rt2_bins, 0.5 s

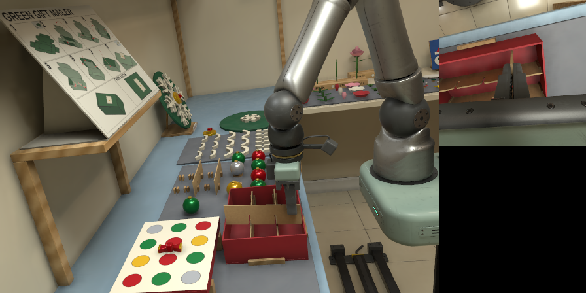R 351 230 111, 0 0 -100, 13 99 0, 2. Base. Camera 384 972 551, 13 -93 -35, -99 -8 -14

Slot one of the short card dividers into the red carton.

0 128 122 111 128 128 151 255 128 128 128
